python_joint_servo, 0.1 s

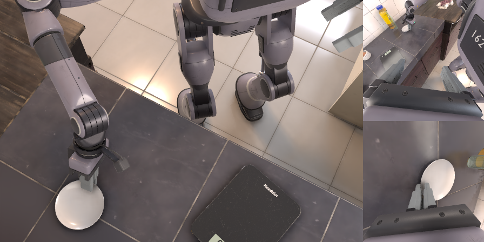R joints -36 96 27 100 -109 64 -31, 441 -555 20, 35 -27 -90, 71 -55 44, 9. L joints 74 29 -34 118 -76 86 -27, 336 33 270, -1 -79 -61, -91 26 -33, 94. Torso joints 357. Camera 723 -406 1001, -35 10 -93, 28 96 0
right.servo_j([-0.636, 1.678, 0.468, 1.754, -1.904, 1.121, -0.549])
right.gripper.move(0.009)
left.servo_j([1.291, 0.502, -0.596, 2.067, -1.331, 1.504, -0.464])
left.gripper.move(0.094)
torso.move(0.357)

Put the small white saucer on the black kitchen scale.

right.servo_j([-0.616, 1.683, 0.475, 1.746, -1.879, 1.148, -0.569])
right.gripper.move(0.000)
